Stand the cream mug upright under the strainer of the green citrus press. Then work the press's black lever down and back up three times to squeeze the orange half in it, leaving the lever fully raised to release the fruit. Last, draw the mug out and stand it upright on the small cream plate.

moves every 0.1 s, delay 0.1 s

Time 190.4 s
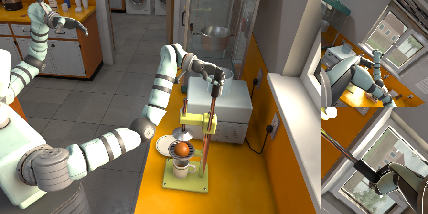C538 R548610423536513407593501536000t514537601i518547603m505541603e484650409 L419585468536513408409484462081t513510603i518411604m503411605e349641515

R502499502t503525486i499486494m500496498
Rt501509496i499495498m500498499
R501499501t500499500i499500500m501500500
R500499500t500499500i499501500m500501500
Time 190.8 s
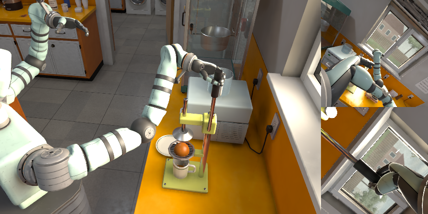C538 R548610423536513408593501536000t514535602i518548603m505541604e484650409 L419585468536513408409484462081t513510603i518411604m503411605e349641515

Rt500499500i500501500m500502500
R498498499i500502500m500503500
R496497503t500496500i500506500m500509500
R493497511t499486501i500516501m500518501
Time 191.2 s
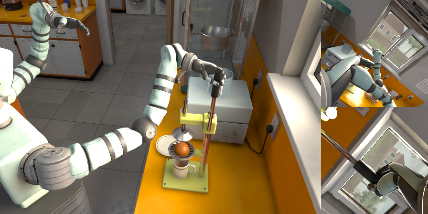C538 R548610424536513407593501536005t514531603i518551604m505545604e484650409 L420585469536513408409484462081t513510603i518411604m503411605e349641515

R489495524t499477501i500525501m500523501
R483494536501499501500t499470500i500526501m499527500
R476502541503494503500t499472499i500520500m498527498
R470512539505488505500t500480500i500515500m499520500
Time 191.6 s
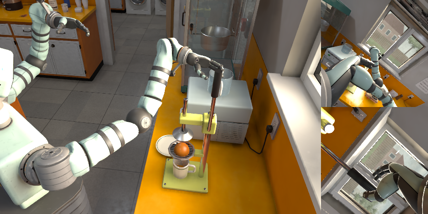C538 R541610439538516409592503539063t513502604i518579605m504575605e477644417 L420585469536513408409484462081t513510603i518411604m503411605e349641515

R468524529507486506500t500488499i500509499m499515500e490524508
R469535518507487506500i500506499e492537503
R472541510507488506500
R474545506507488506500t500499500
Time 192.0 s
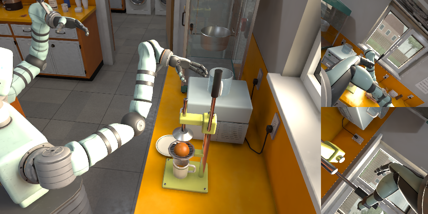C538 R528625450555528421581505558081t513490603i518589604m503590605e473659420 L419585469536513407409484462081t513510603i518411604m503411605e349641515

R475547505506489505500
R476548504505490505500
R478549502504490505500
R479549500504490505500
